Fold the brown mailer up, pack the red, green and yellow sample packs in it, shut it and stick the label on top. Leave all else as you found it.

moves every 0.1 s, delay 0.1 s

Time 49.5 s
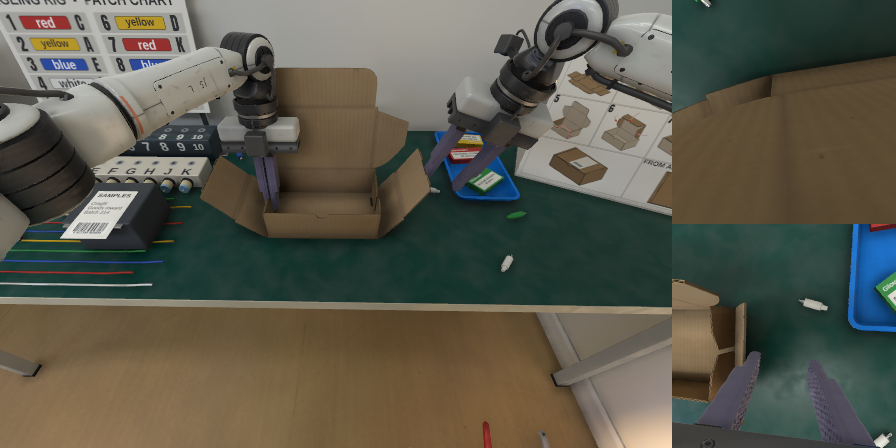C548 R543588356474595517595528488052e611535288 L465608357500599484600500498002e429540302 E497549

R458494503497493512500
R457503504497491513500
R457510504497491513500
R465516503498494509500
R474520501499498505500
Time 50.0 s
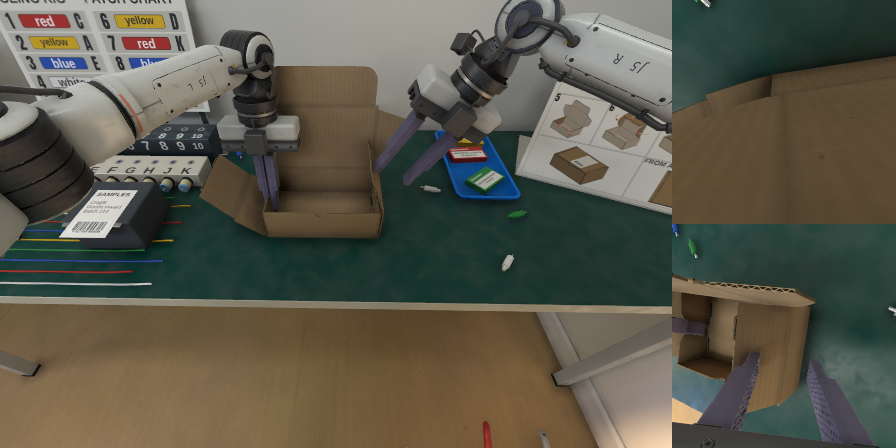C548 R521587357452588506588548498052e602538295 L465607357500599484600500498002e429540302 E497549

R483523501
R489523501500500499500
R493519501500500491500
R495515502499500484496
R497516503498500481500
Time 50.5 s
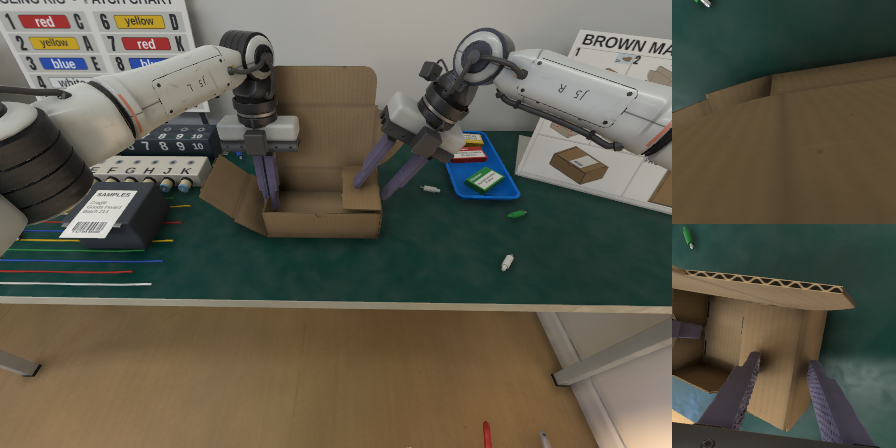C548 R513597357456590505590544499052e596542299 L465607357500599484600500498002e429540302 E497549

R499521504498500481491
R502523505497499480500
R501523505497499481493
R502522505497500483500
R502519504498500487490
